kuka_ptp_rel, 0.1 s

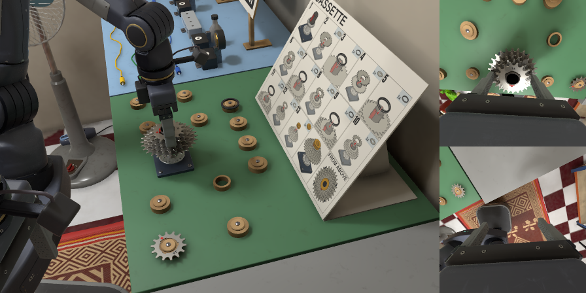R joints -2 0 2 89 -20 92 4, 373 -297 246, 0 0 -100, 0 -100 0, 110. L joints -13 16 -2 106 -21 64 42, 410 187 93, 0 0 -100, 34 -94 0, 81. Torso joints 408. Base. Camera 634 -540 665, -12 76 -64, 99 10 -7

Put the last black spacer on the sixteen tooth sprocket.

L: PTP_REL {A1 0.02, A2 -0.48, A3 0.04, A4 -0.63, A5 0.17, A6 1.03, A7 -0.41}
